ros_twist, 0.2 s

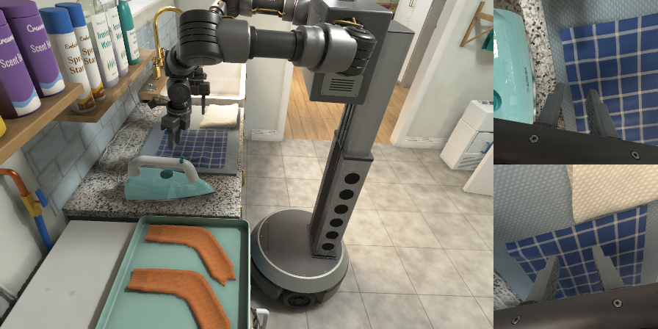R 552 -57 111, -1 18 -98, -100 -5 0, 44. L 581 196 108, 16 1 -99, -31 -95 -6, 31. Base. Camera 300 1041 681, 2 -80 -61, -100 -6 5

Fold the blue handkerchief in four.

right_twist: {linear: {x: 0.000, y: 0.000, z: 0.000}, angular: {x: 0.00, y: 0.00, z: 0.00}}
right_gripper: {position: 0.044}
left_twist: {linear: {x: -0.052, y: -0.002, z: 0.014}, angular: {x: 0.18, y: 0.20, z: -1.44}}
left_gripper: {position: 0.044}
cmd_vel: {linear: {x: 0.000, y: 0.000}, angular: {z: 0.00}}
